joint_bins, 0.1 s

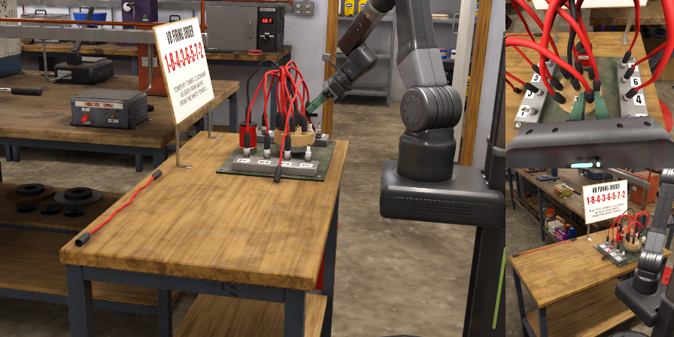R joints 55 30 101 64 45 -109, 407 -301 158, 70 10 -70, 14 -99 0, 16. Torso joints 498. Base. Camera 190 1677 576, 19 -94 -30, -98 -20 2

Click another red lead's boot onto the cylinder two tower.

128 131 128 131 127 123 1 128 128 128 128
